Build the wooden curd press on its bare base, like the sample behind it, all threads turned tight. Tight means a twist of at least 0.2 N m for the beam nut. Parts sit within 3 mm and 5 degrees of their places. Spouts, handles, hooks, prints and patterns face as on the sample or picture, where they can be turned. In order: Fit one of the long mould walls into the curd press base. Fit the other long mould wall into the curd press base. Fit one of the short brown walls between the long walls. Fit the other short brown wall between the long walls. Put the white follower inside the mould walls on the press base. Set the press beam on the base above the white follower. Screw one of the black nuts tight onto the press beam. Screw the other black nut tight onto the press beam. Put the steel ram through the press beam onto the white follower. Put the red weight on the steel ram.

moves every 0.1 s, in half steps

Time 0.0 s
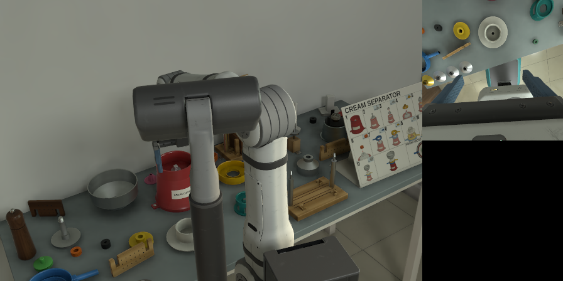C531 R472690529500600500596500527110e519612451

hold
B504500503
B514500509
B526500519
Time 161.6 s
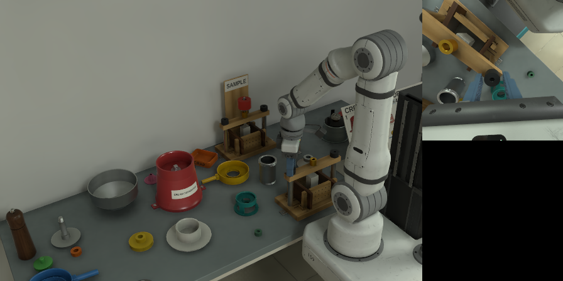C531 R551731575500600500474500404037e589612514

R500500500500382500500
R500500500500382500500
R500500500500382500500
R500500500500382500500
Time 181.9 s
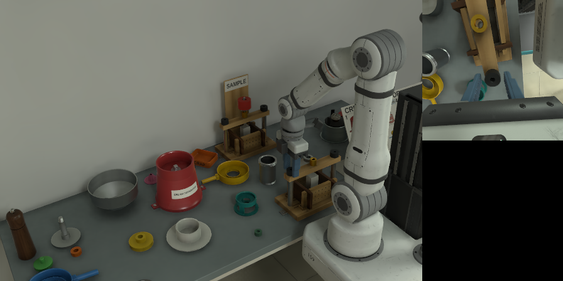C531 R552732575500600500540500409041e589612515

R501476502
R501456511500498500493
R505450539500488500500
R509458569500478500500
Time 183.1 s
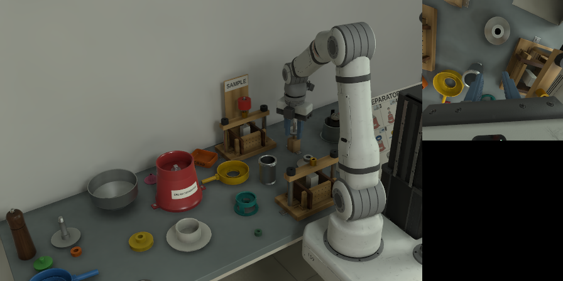C531 R560725621499600500581500442034e581616544

R519512610501462498500
R521512611501462498500
R521512613502462501500
R521512613502464501500
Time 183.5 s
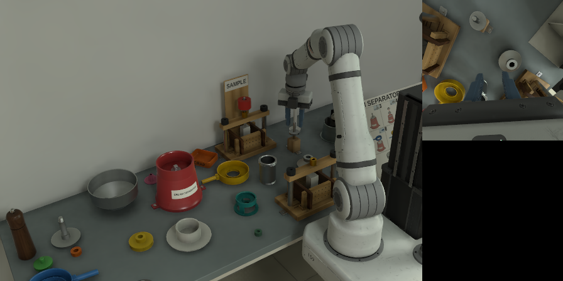C531 R565728644500600499594500465034e579624563

R520516606502464501500
R517522597500468500500
R512528570502476501500
R506532542502486499500
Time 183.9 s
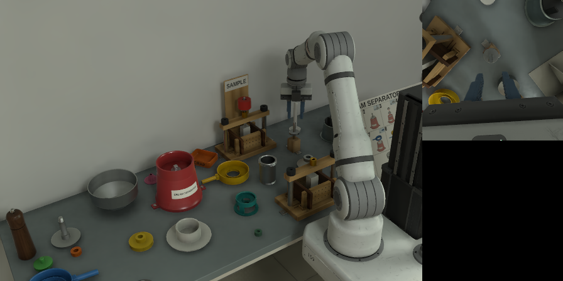C531 R569732663499600499599501487034e580634579

R501522517502494499500
R501508504
hold
hold
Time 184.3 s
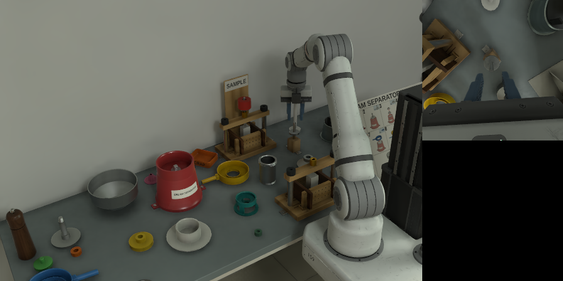C531 R569735665500600500599500490034e580636581

hold
hold
R498520508
R496538513
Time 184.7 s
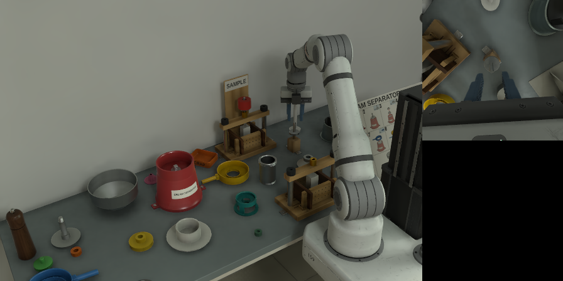C531 R569738666500600500599500489034e579637581

R497550512
R499546504
R500540500
R500534500
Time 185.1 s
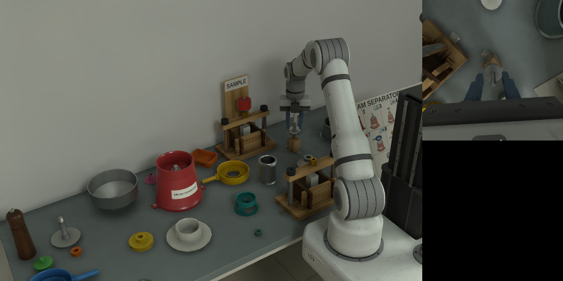C531 R568747667500600500599500489034e579641586

R500520500
hold
hold
R500500500500500500466
hold
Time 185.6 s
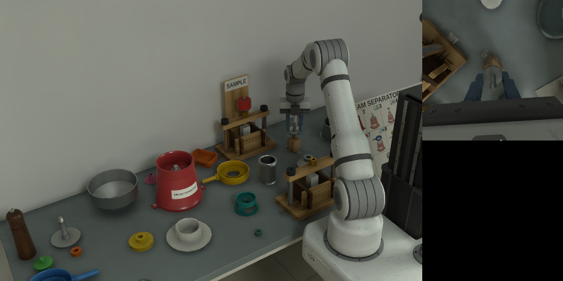C531 R569748667500600500599500489034e579642587

hold
hold
hold
hold
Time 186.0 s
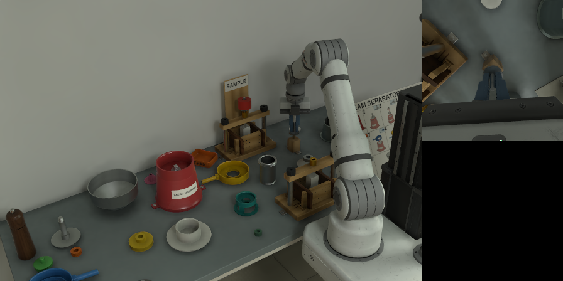C531 R569748667500600500599500489010e579642587

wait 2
R500480500
R500460500
R500446500
R501444498
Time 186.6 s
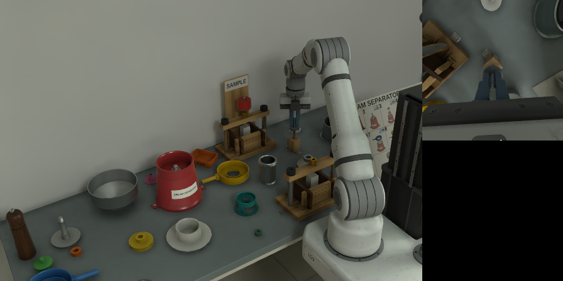C531 R569742667500600500599500489010e579639584

R501440498
R500432492
R499424475500498500500
R500418452500496500500
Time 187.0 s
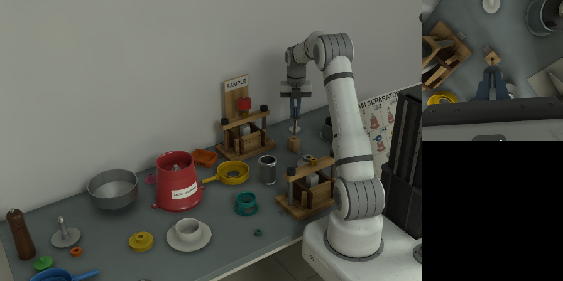C531 R569729665500600500599500490010e580634578

R501426425500494500500
R502442409498492499500
R503456399498492499500
R502460394498492499500
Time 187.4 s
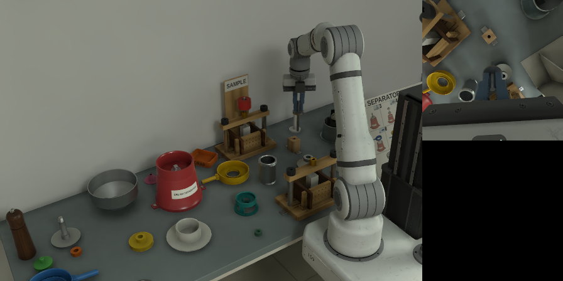C531 R569716648500600500600500495010e581623561

R502462394500492500500
R502462394500492500500
R504462395499492502500
R504462395498492501500
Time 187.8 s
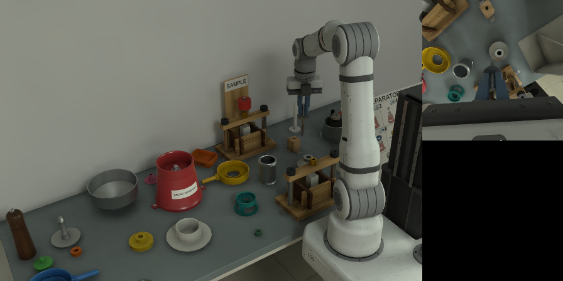C531 R569708626500600501600500500010e584615540

R502462394498492499500
R502462396498492499500
R502460394500492500500
R504464397500492500500
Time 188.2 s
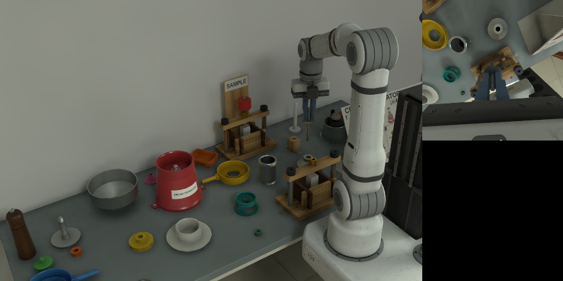C531 R570700605499600500600501506010e588612517

R503482401498492499500
R502504411498494499500
R501526440
R501534469500498500500
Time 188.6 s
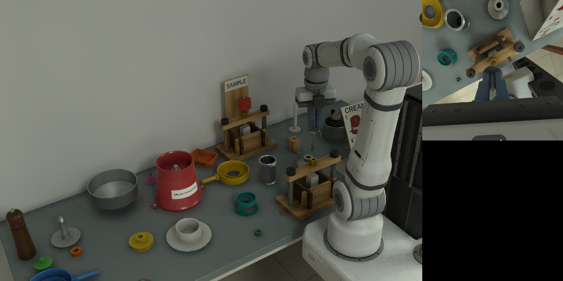C531 R570699588500600500600500510010e592613500

R500526492
hold
hold
hold
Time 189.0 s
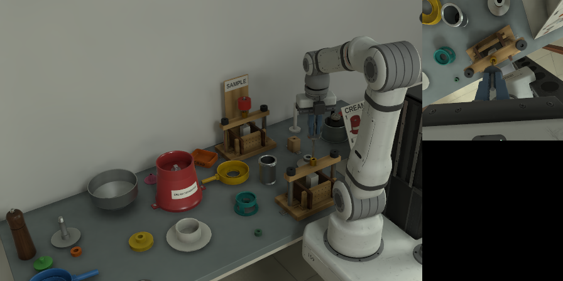C531 R570704586500600500599500511010e592613500

hold
hold
R502506501
R503514503
R503518503
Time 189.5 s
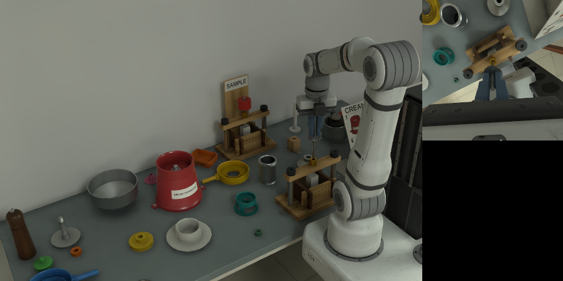C531 R571705587500600500599500511010e592613501

R502518501
R501524498
R498532499
R498538499
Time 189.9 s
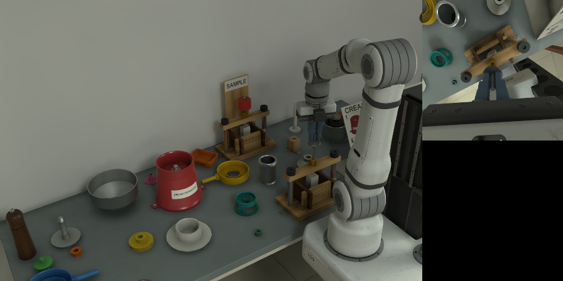C531 R571711587500600500599500511010e591613503

R500540500
R500540500
R500540500
R500532500
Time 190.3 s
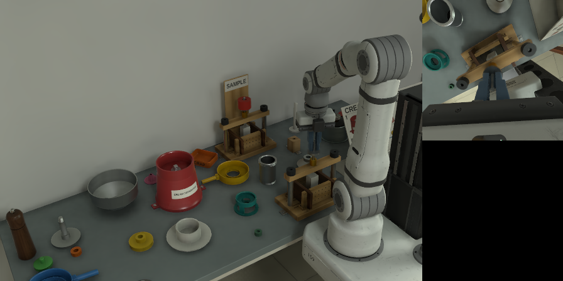C531 R571720587500600500599500511010e590612508

R500524500
R500512500
hold
hold
R500500500500500500514
